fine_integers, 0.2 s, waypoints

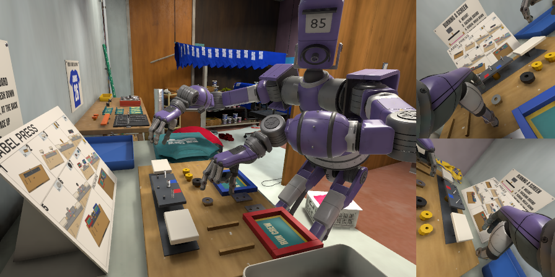R 646 -223 129, 37 -2 -93, 81 50 31, 45, tips 15 17 124, 24 77 125, 6 77 125, -10 40 66. L 600 85 71, 27 -6 -96, -93 25 -27, 51, tips 15 -2 127, 15 -91 126, 6 -44 75, -10 -40 66. Base. Camera 954 562 390, -53 -80 -29, -84 54 3
64588,-22315,12920,13972,24255,2443,4530,1530,1680,12420,2409,7684,12518,621,7735,12526,-987,4012,6588,59994,8502,7107,-17957,23356,-3121,5053,1495,-173,12658,1542,-9070,12591,623,-4382,7469,-1006,-4044,6623,0,0,0

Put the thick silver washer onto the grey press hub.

64581,-22308,12928,13969,24257,2449,4551,1538,1658,12421,2407,7697,12518,618,7742,12523,-985,4012,6598,60690,8034,6510,-18241,23836,-2341,4515,1491,-376,12453,1540,-8195,11300,622,-4380,7458,-1030,-3969,6610,-11,5,-1
